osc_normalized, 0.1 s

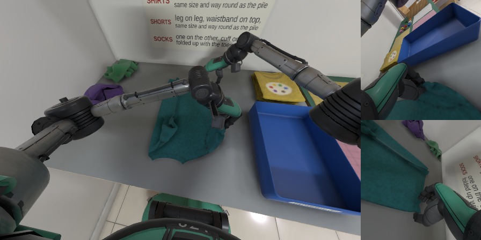R 688 -52 37, 14 -6 -99, 22 97 -2, 38, tips 14 20 124, 21 73 125, 4 73 126, -12 74 121, -28 76 109. L 425 -96 49, 0 0 -100, -29 96 0, 0, tips 13 -38 124, 22 -50 126, 3 -50 125, -12 -47 122, -27 -49 109. Base. Head 9 43. Camera 170 12 429, 56 11 -82, 15 -99 -3

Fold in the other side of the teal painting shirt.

[0.002, 0.000, -0.015, 0.000, 0.000, 0.000, 0.20, 0.000, 0.000, 0.000, 0.000, 0.000, 0.000, 0.000, 0.000, 0.000, 0.000, 0.000, 0.000, 0.000, 0.000, 0.000, 0.000, 0.000, 0.000, 0.000, 0.000, 0.000, 1.00, 0.000, 0.000, 0.000, 0.000, 0.000, 0.000, 0.000, 0.000, 0.000, 0.000, 0.000, 0.000, 0.000, 0.000, 0.000, 0.000, 0.000, 0.000, 0.000, 0.000]
